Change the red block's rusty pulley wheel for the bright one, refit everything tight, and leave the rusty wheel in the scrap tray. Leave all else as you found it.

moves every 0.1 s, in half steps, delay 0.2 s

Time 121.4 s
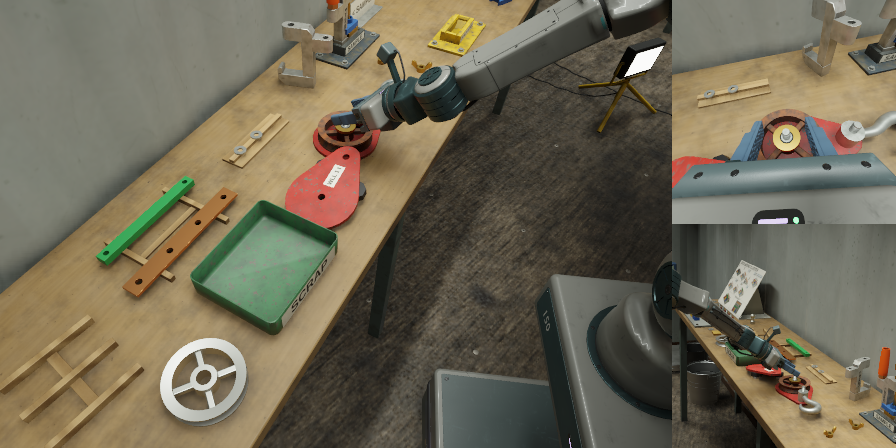C549 R505639443436556552563501577054e614556401

R500522500
R501514502
hold
R500502500
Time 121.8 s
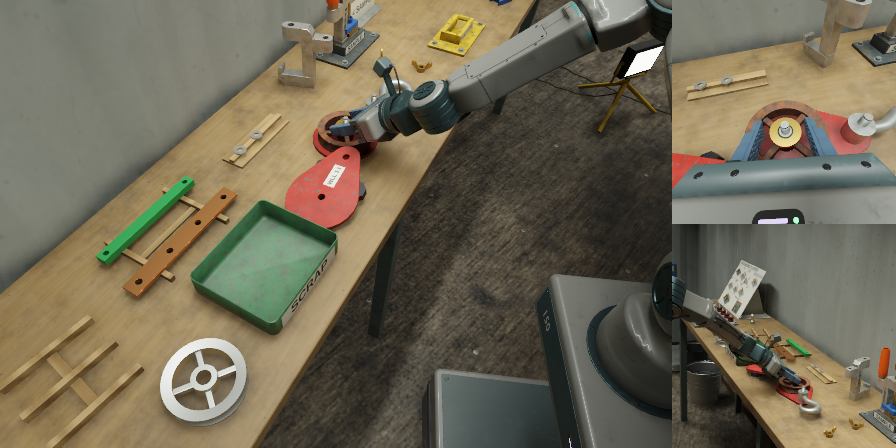C549 R504645444436556553564500577054e613561405

hold
R499500498500500500460
R500500500500500500460
R499500498500500500460
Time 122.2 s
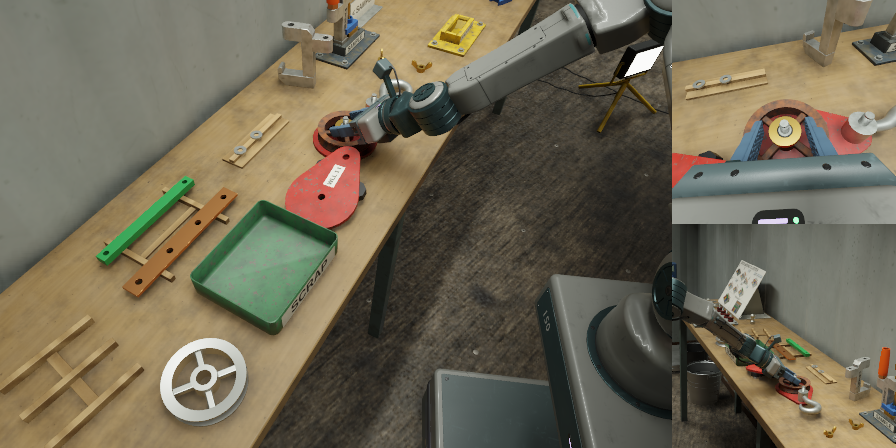C549 R504646444436556553564500577050e613562405

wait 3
R500492500
R500480500
R500462500
R503454503
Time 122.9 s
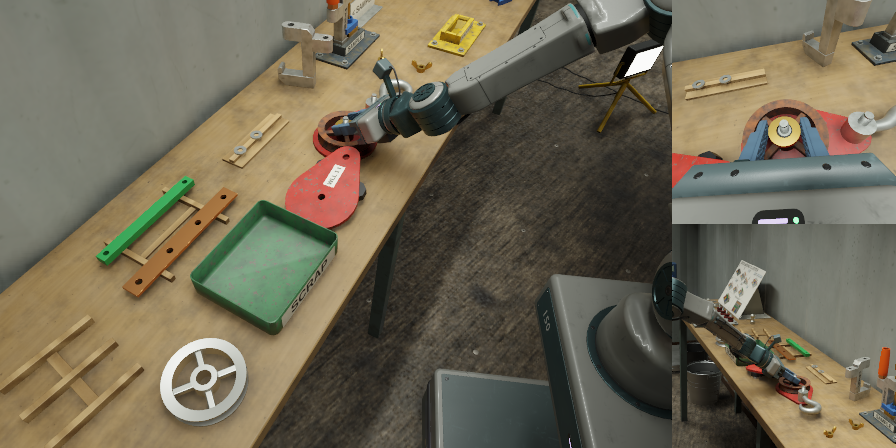C549 R504645444436556553564500577041e613562405

R519464521
R535480542
R550494564
R558498574
